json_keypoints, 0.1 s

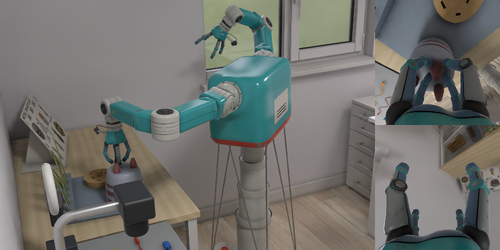R 329 -278 434, 64 1 -76, 53 72 46, 126, tips 0 -73 123, 72 0 123, 0 72 123, -72 0 123. L 364 504 159, 0 1 -100, 68 -74 -1, 32, tips 0 23 123, 22 0 123, 0 -22 123, -22 0 123. Base. Camera -674 1853 920, 44 -82 -35, -89 -46 -5
{"right": {"points": [251.3, -279.3, 526.0, 290.2, -330.2, 400.9, 367.3, -225.6, 467.6], "thumb": [0.0, -72.6, 123.2], "index": [72.4, 0.0, 123.2], "middle": [0.0, 72.4, 123.3], "ring": [-72.5, 0.0, 123.2]}, "left": {"points": [363.4, 502.5, 279.3, 381.3, 484.9, 159.2, 346.3, 523.0, 159.5], "thumb": [0.0, 23.0, 122.7], "index": [22.1, 0.0, 123.4], "middle": [0.0, -22.2, 122.8], "ring": [-22.5, 0.0, 122.9]}, "base": [0.0, 0.0, 0.000]}

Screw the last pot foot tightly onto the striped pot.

{"right": {"points": [251.3, -279.3, 525.9, 290.3, -330.1, 400.9, 367.3, -225.5, 467.6], "thumb": [0.0, -72.5, 123.2], "index": [72.3, 0.0, 123.3], "middle": [0.0, 72.3, 123.3], "ring": [-72.3, 0.0, 123.3]}, "left": {"points": [363.3, 502.5, 279.2, 379.5, 486.9, 159.1, 348.0, 521.2, 159.4], "thumb": [0.0, 19.0, 122.7], "index": [16.1, 0.0, 122.4], "middle": [0.0, -18.2, 122.8], "ring": [-18.5, 0.0, 122.9]}, "base": [0.1, 0.0, 0.000]}
